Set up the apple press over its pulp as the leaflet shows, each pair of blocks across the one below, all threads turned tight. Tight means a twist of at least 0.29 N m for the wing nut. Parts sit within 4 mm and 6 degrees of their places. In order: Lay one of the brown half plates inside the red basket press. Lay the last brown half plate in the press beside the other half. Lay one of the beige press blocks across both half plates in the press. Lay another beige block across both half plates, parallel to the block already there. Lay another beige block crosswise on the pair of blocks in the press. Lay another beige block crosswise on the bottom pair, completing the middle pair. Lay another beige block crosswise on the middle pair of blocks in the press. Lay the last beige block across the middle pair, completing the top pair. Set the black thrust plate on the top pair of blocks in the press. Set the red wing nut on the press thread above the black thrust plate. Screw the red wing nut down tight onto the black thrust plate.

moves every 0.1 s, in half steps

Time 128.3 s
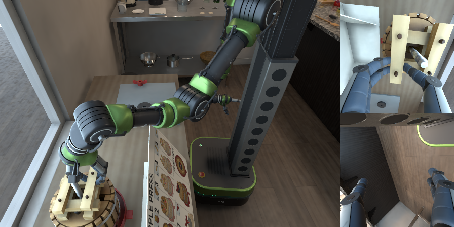C542 R620757551576564508435575512126t500425646i512574647m488574647e585651551 L444643337504600501400504495020t500518644i512481646m488481646e519617392

L498502501
L493504502497502497500
L495508503
L497508503499502498500
L499510502
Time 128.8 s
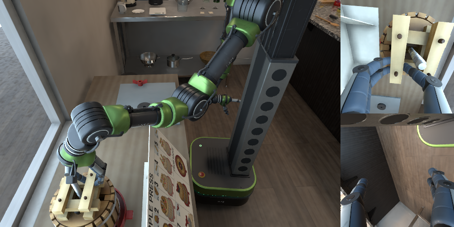C542 R620757551576564508435575512126t500425646i512574647m488574647e585651551 L442644337505600499400505496020t500518644i512481646m488481646e518616392

L501512502
L501512502
L503512503
hold
hold
Lt500483494i500518493m500518493
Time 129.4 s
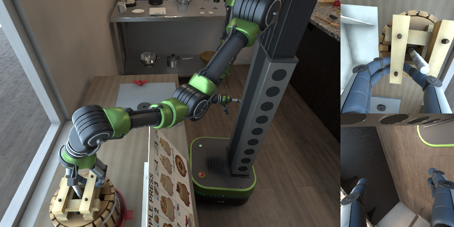C542 R620757551576564508435575512126t500425646i512574647m488574647e585651551 L442647337505600499400505496020t500518645i512481646m488481646e519617392

L502500501t500492498i500508498m500508498
L502498501t500501500i500499500m500499500
L502494501t500501500i500498500m500498500
L503480503t500503500i500497500m500497500
L502464507t500503500i500497500m500497500
L504446520500502500500t500510500i500491500m500491500
L508440542500504500500t500518501i500483500m500483500
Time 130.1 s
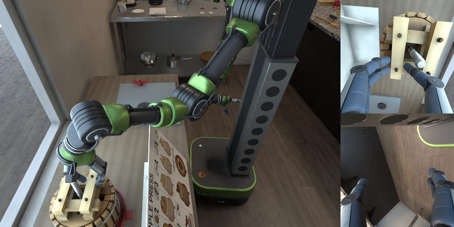C542 R619757551576564508435575512126t500425646i512574647m488574647e585651551 L442644337505600499400505496028t500522645i512477646m488477647e518616392

L514452579500510500500t500525501i500477500m500477500
L518472614499514502500t500528500i500473500m500473500
L522496642501516502500t500522500i500479500m500478500
L523514659502518501500
L525530666502520501500m500494499
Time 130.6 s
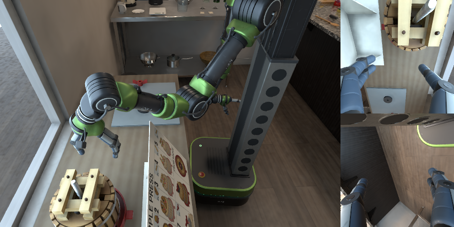C542 R620757551576564508435575512126t500425646i512574647m488574647e586651551 L445638360504600499400504506096t500557646i512444647m488444647e521626403

L527540669502522501500
L527548667502522501500
L527552667502522501500i500499500
L526556664502520501500
L526558664502520501500
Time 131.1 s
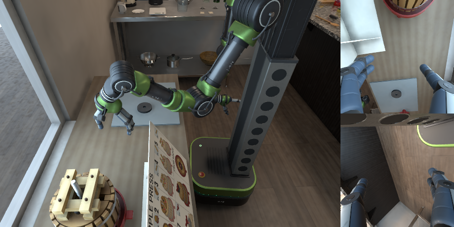C542 R620757551576564508435575512126t500425646i512574647m488574647e586651551 L450648395503600498402503521100t500559646i512442647m488442646e531639422

L526560662502520501500
L527562661502522501500
L525564660502522501500
L525564660502522501500
L526566658502520501500
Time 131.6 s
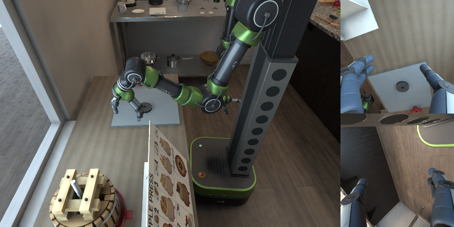C542 R620757552576564508435575512126t500425646i512574647m488574647e585651551 L455661429502600498407503536100t500559646i512442647m488442646e545646436

L526566658503522503500
L526568656503520503500
L526570656503522503500
L526572656502520501500
L525574654502522501500
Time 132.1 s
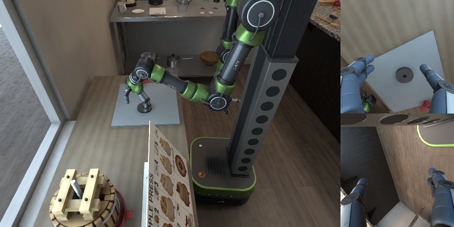C542 R620757552576564508435575512126t500425646i512574647m488574647e585651551 L460675462501600499413501550100t500559646i512442647m488442646e555649443

L523574645502520501500
L521574632503518503500
L518566601503514503500
L512556570
L507536538502504501500
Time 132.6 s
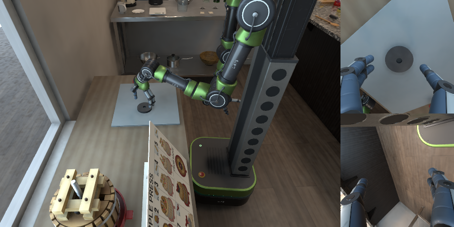C542 R620757552576564508435575512126t500425646i512574647m488574647e585651551 L464690488500600499420501560100t500559646i512442647m488442646e557649447

L504518516502502501500
hold
hold
hold
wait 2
L501498498
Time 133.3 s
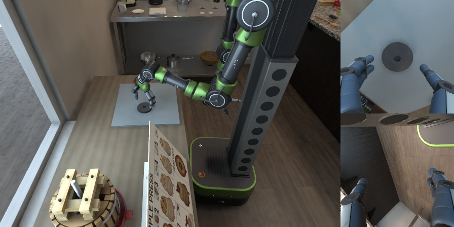C542 R620757552576564508435575512126t500425646i512574647m488574647e585651551 L464693490500600500420500560100t500559646i512442647m488442646e557649447

L499500496
hold
hold
hold
L502510501
L502522501
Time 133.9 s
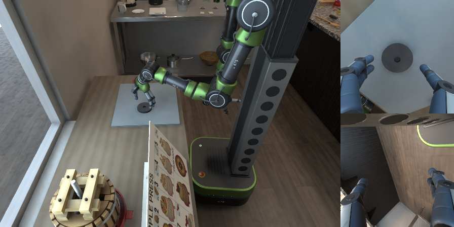C542 R620757552576564508435575512126t500425646i512574647m488574647e585651551 L464693489500600500420500560100t500559646i512442647m488442646e557649447

L504534501
L502536501
L502536499
L502532499
L502524499
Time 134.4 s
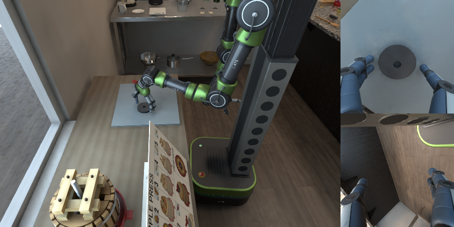C542 R620757552576564508435575512126t500425646i512574647m488574647e585651551 L464700489500600500420500560100t500559646i512442647m488442646e558650447

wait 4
Lt500496500i500504500m500506500
hold
Li500505500
Lt500496500i500505500m500506500
Lt500496500i500505500m500506500
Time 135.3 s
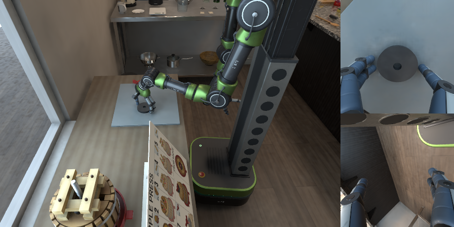C542 R620757552576564508435575512126t500425646i512574647m488574647e585651551 L464702489500600500420500560092t500555646i512445646m488447646e558650447

Lt500496500i500506500m500506500
Lt500496500i500506501m500506501
Lt500495500i500506501m500506501
Li500506500m500506500
Lt500501500i500505500m500505500
Lt500501500i500505500m500499500
Lt500499500i500501500m500501500
Lt500489500i500508500m500508500
Lt500479498i500515499m500516499
Lt500473496i500521498m500522498
Lt500475497
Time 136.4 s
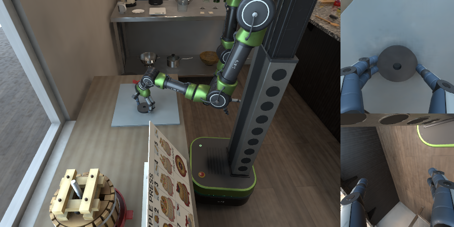C542 R620757552576564508435575512126t500425646i512574647m488574647e585651551 L464702489500600500420500560078t500548645i512453646m488453646e558650447

L499486496t500474497i500523498m500524498
L497460489
L491428466
L487404431501498502500
L483392395499496502500
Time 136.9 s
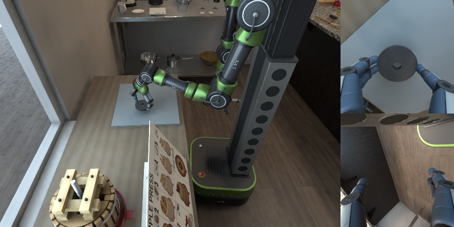C542 R619757552576564508435575512126t500425646i512574647m488574647e586651551 L462691482500600500420500560077t500548645i512453646m488454647e558650446

L480392371500492500500
L477398360500490500500
L475406353500486500500
L476410351500486500500
L474414348498486499500
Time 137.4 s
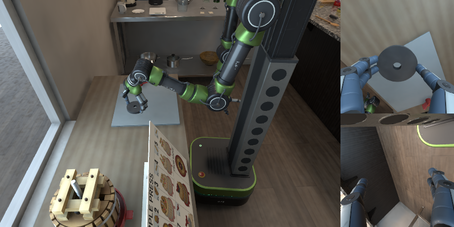C542 R620757552576564508435575512126t500425646i512574647m488574647e585651551 L457672453499600501415499553077t500548645i512453646m488454647e553649442

L473416346498486499500
L473418346498484499500
L474420344498484499500
L474420344498484499500
L474422344500486500500
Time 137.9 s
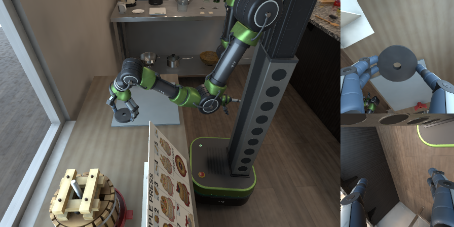C542 R620757552576564508435575512126t500425646i512574647m488574647e585651551 L451655420500600500410499544077t500548645i512453646m488454647e540645433

L474422344500486500500
L474424344500486500500
L474424344498484499500
L474426344498484499500
L474426344498484499500
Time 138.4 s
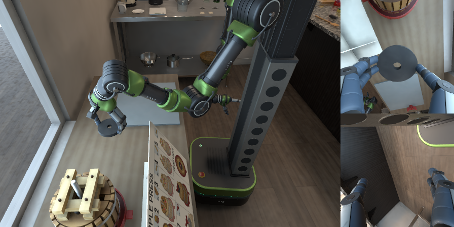C542 R620757551576564508435575512126t500425646i512574647m488574647e586651551 L445641387500600501406500534077t500548645i512453646m488454647e526635416

L472428343498486501500
L472432343498486501500
L472438341498486501500
L473446339499484502500
L472458341499484502500
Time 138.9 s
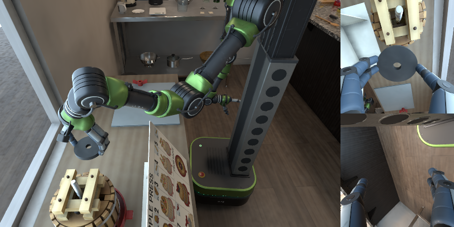C542 R620757551576564508435575512126t500425646i512574647m488574647e586651551 L439630356500600501403500525077t500548645i512453646m488454647e516617397

L474474348499486502500
L478496372498490501500
L484520407498492501500
L491528445
L497520476
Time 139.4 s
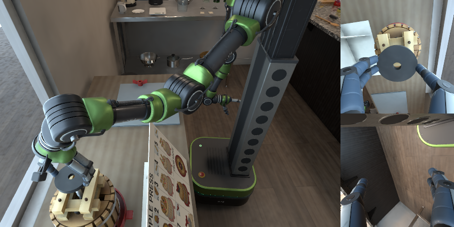C542 R619757551576564508435575512126t500425646i512574647m488574647e585651551 L434631330500600501401500517077t500548645i512453646m488454647e512601384

L500506494498498501500
hold
hold
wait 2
L501494504
L502492507
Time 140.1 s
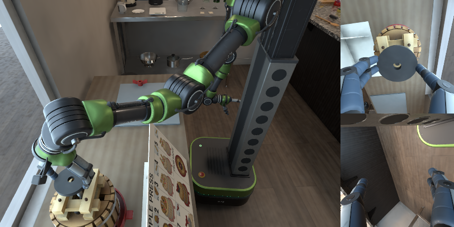C542 R620757551576564508435575512126t500425646i512574647m488574647e586651551 L434632330500600500401500516077t500548645i512453646m488454647e512601384

hold
hold
hold
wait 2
L503496503501500498500
L503500503
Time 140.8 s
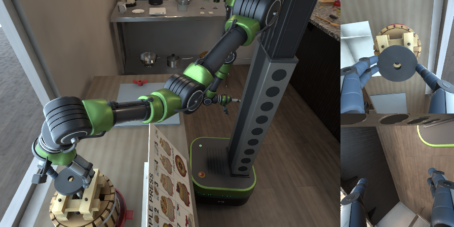C542 R620757551576564508435575512126t500425646i512574647m488574647e586651551 L434632330500600500401500516077t500548645i512453646m488454647e512601384

L501504502
L501506502
L501506502
L503508503
L503508503
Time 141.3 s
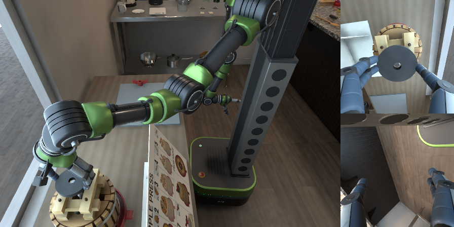C542 R620757551576564508435575512126t500425646i512574647m488574647e586651551 L434634330501600501401501516077t500548645i512453646m488454647e512601384

L503508503
L503508503
L503508503
L503508503
L503508503
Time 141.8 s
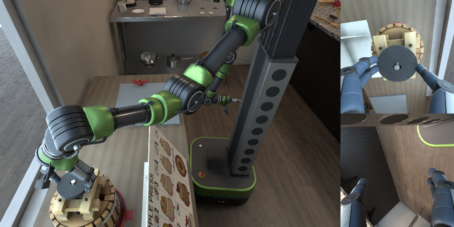C542 R620757551576564508435575512126t500425646i512574647m488574647e586651551 L434637330501600501401501516077t500548645i512453646m488454647e513602384

L503508503
L503508503
L503508503
L503508503
L503508503
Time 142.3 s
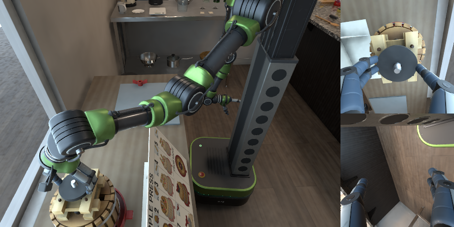C542 R620757551576564508435575512126t500425646i512574647m488574647e586651551 L434640330501600501401501516077t500548645i512453646m488454647e513603385

L501506502
L501506502
L503504503
L503502503
hold
